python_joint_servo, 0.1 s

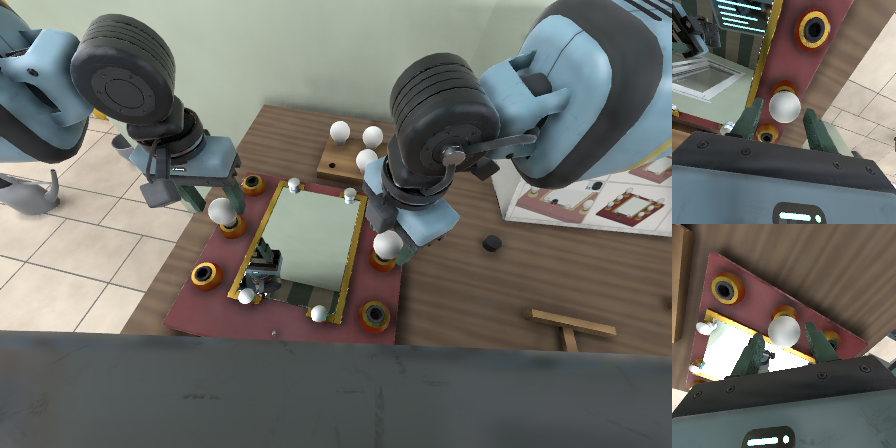R joints 134 27 -98 123 -82 82 153, 385 -72 898, 1 0 -100, -85 -52 -1, 57. L joints 130 49 -95 121 96 -88 -110, 438 201 900, 0 0 -100, 3 100 0, 57. Torso joints 349. Base. Camera 202 2 1234, 52 2 -85, 4 -100 0
right.servo_j([2.334, 0.479, -1.711, 2.148, -1.434, 1.433, 2.668])
right.gripper.move(0.057)
left.servo_j([2.268, 0.855, -1.661, 2.111, 1.669, -1.542, -1.924])
left.gripper.move(0.057)
torso.move(0.349)
base.move(0.000, 0.000, 0.000)

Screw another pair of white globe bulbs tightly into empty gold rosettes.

right.servo_j([2.363, 0.481, -1.669, 2.050, -1.367, 1.484, 2.571])
left.servo_j([2.300, 0.817, -1.623, 2.005, 1.722, -1.595, -1.988])
